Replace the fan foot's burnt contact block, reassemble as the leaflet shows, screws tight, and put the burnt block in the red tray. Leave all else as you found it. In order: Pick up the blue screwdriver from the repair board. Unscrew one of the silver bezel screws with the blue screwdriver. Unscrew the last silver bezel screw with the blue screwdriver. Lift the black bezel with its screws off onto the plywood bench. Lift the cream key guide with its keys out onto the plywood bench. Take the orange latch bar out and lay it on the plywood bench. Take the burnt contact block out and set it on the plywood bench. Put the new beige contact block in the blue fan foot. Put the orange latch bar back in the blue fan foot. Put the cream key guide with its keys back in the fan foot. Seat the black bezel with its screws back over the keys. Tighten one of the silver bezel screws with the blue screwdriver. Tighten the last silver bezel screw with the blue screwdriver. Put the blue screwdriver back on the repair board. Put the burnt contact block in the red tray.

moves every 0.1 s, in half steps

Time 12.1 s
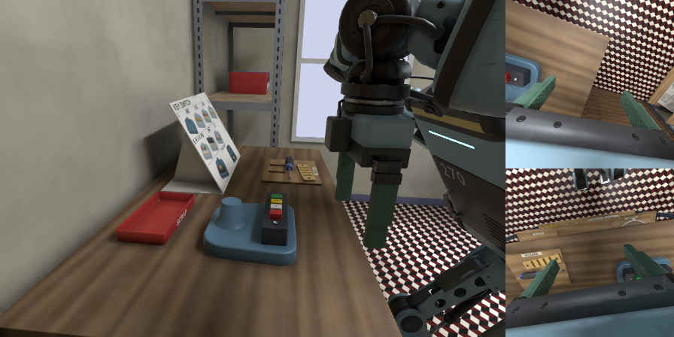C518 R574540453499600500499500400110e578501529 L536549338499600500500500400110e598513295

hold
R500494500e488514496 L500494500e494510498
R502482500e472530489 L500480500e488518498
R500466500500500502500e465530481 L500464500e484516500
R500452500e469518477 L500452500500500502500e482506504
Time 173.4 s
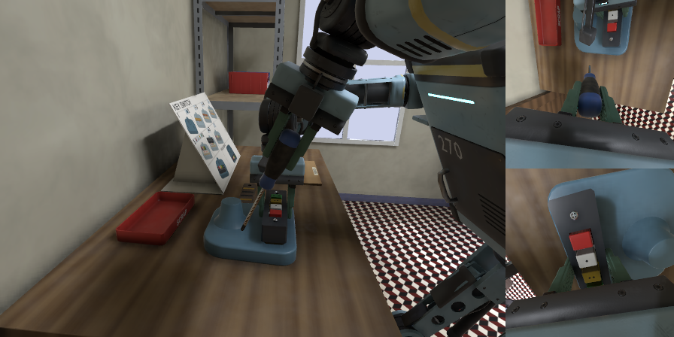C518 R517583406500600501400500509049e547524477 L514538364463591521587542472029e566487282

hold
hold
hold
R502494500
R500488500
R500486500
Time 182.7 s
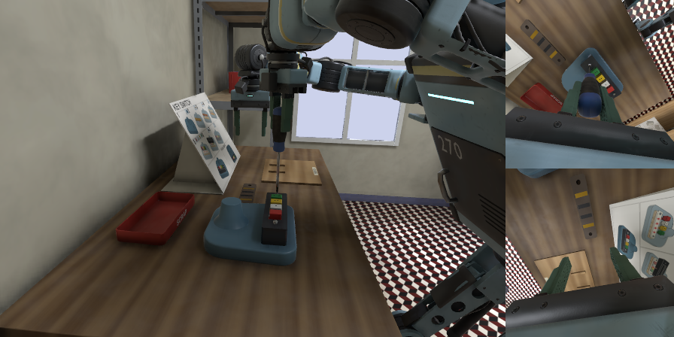C518 R502553478500600500400500509066e566511520 L519538424500600500562500421029e542484351

L498498500498390500500
L498498500498390500500e510480504
L498502500500398500500
L500508500500436502500
L502514500500484500500
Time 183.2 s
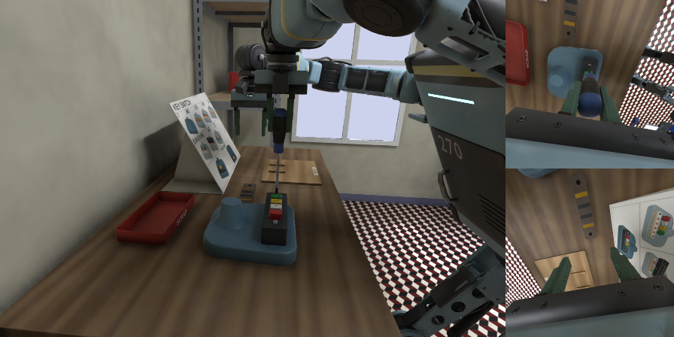C518 R502553478500600500400500509066e566511520 L519539424500600500599500489029e544480352

L500510500500544500500e496508500
L500504500502592500500e492514498
L500504500502614500500
L502504500502618500500
L500504498502618500500e490522494
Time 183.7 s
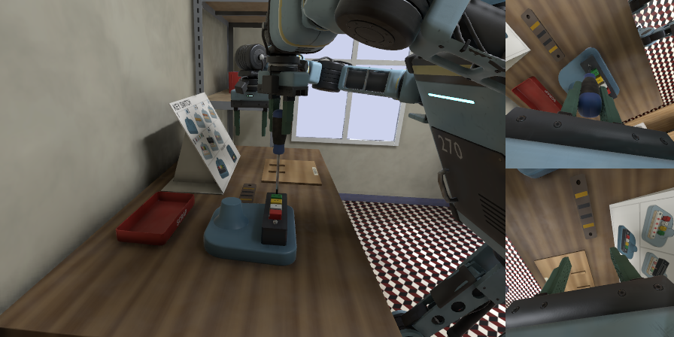C518 R502553478500600500400500509066e566511520 L519539424500600500555500417029e542485351

L500504498502618500500
L500504498502620500500
L500504498502620500500e492520494
L498504498500618500500
L498504498500618500500
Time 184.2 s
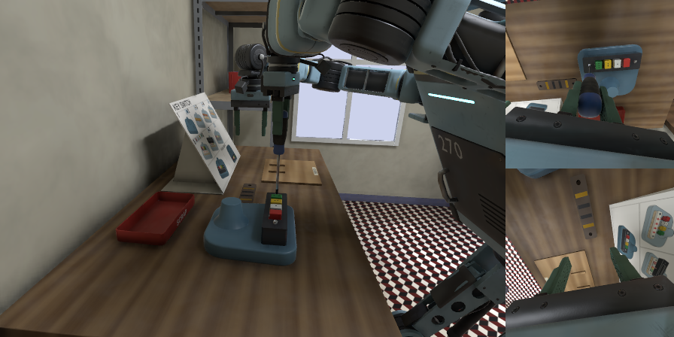C518 R502553478500600500400500509066e566511520 L519539424500600500451500413029e540490350

L498504498500618500500e494518500
L498504496500618500500
L498504498500618500500e496514500
L496504498500618500500
L496504498500618500500
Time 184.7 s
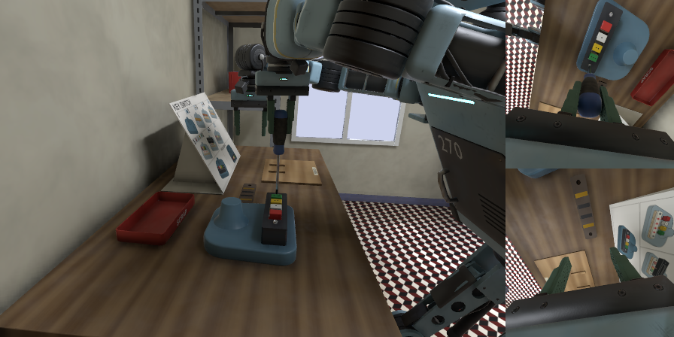C518 R502553478500600500400500509066e566511520 L519539424500600500400500503029e538494350

L496504498500618500500e496516502
L496504500500618500500
L498504500500618502500e498510502
L498504500500618502500
L496504500500618502500e498508504
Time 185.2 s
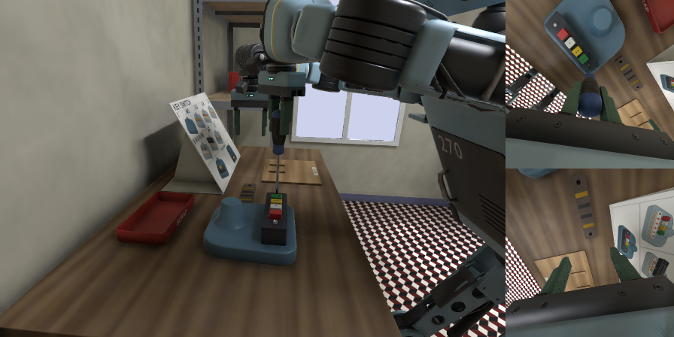C518 R502553478500600500400500509066e566511520 L518540424501600500456500590029e538498350

L496504500500620502500
L498504500502610502500
L498504500500568502500
L498504500500528502500
hold
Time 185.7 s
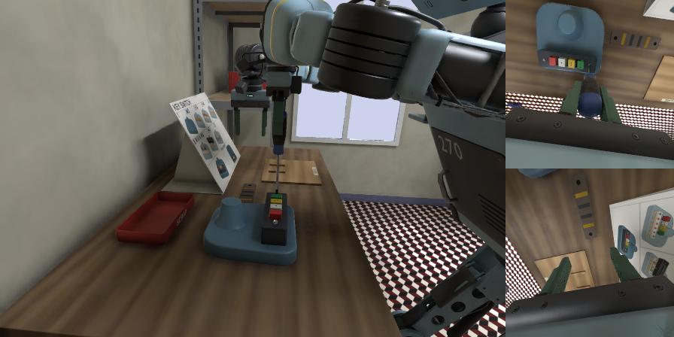C518 R502553478500600500400500509066e566511520 L518540424500600500519500598029e537500351

hold
L498496500
L500488500500492500500e502488502
L500488498500452500500e502480498
Re500496500 L500494498500408502500
L500500496498388500500
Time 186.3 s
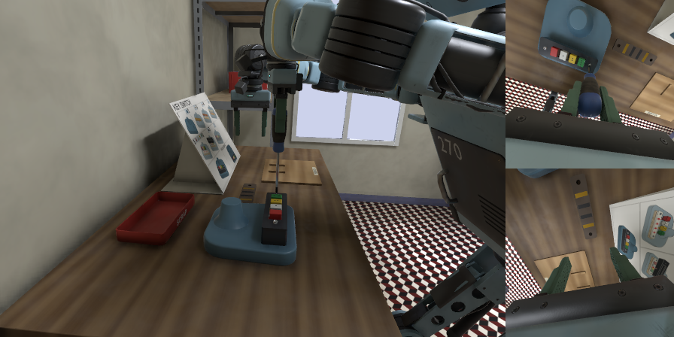C518 R502553478500600500400500509066e566511520 L518538424500600500483500599029e538497350

L500498498498386500500
L500502498498384500500
L502500500500384500500e502488498
L502500500500384500500
L502498500500384500500e504484498
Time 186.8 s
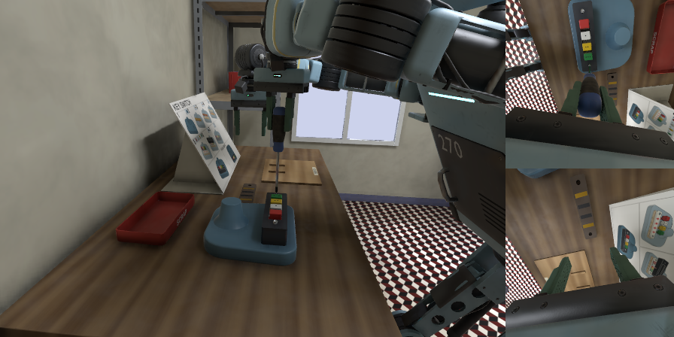C518 R502553478500600500400500509066e566510520 L518538423500600500405499532029e538494350

L502502500498384498500
L502498500498384500500e506482498
L502498500498384500500
L500498502500384500500e506482500
L500500502500384500500
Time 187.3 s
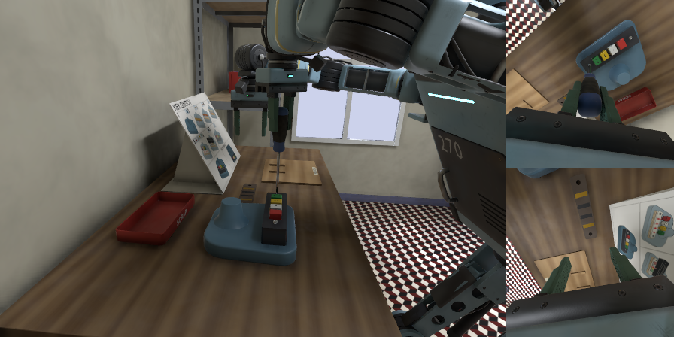C518 R502553478500600500400500509066e566510520 L519538424500600500428500430029e540490350

L500500502500384500500e506480504
L500500502500384500500
L502500502500384500500
L502500502498384500500e508480506
L500498502498382500500
